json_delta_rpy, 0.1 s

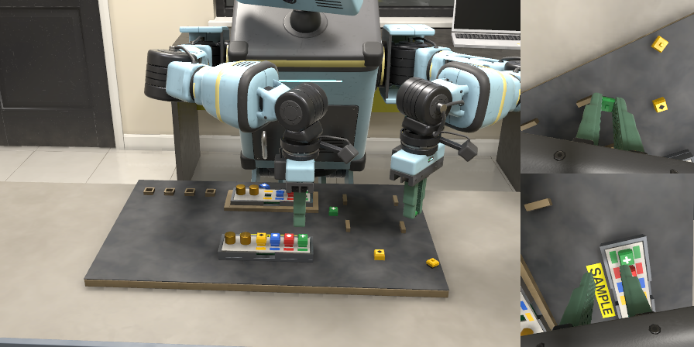R 572 -6 83, -1 0 -100, 100 -1 -1, 30. L 543 202 84, 0 0 -100, 79 -61 0, 14. Base. Camera 1578 -5 644, -90 -6 -43, -6 100 -1

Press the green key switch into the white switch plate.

{"right": {"position": {"x": 2.3, "y": -0.1, "z": -1.1}}, "left": {"position": {"x": -14.3, "y": -19.3, "z": 0.7}, "rotation": {"roll": 0.1, "pitch": -0.2, "yaw": 3.8}, "grip": 0.08}}
